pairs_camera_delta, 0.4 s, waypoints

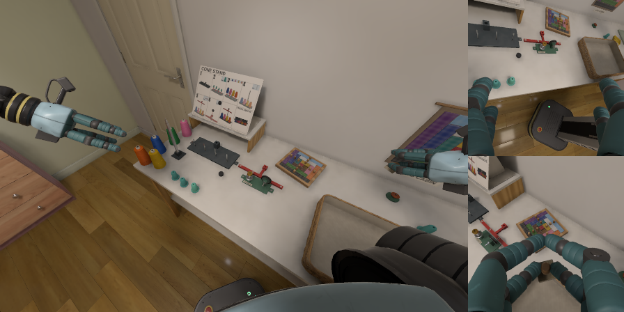R 452 8 427, -12 -16 98, 99 -11 11, 0, tips 19 -8 130, 19 6 130, -19 12 131, -19 -12 131. L -310 -49 407, 70 28 66, 63 21 -75, 112, tips 19 66 131, 19 -66 131, -19 -66 131, -19 66 131. Base. Camera 698, 0 -68 -73

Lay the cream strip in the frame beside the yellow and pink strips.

R: position x=-19 y=-13 z=+146 rotation rx=+0.2 ry=-5.5 rz=-5.9 thumb thumb_x=+0 thumb_y=+1 thumb_z=-1 index index_x=+0 index_y=-4 index_z=-2 middle middle_x=+0 middle_y=-6 middle_z=-2 ring ring_x=+0 ring_y=+6 ring_z=-2 | L: position x=+0 y=+0 z=+0 | base forward=+0 left=+0 turn_left=+0.0
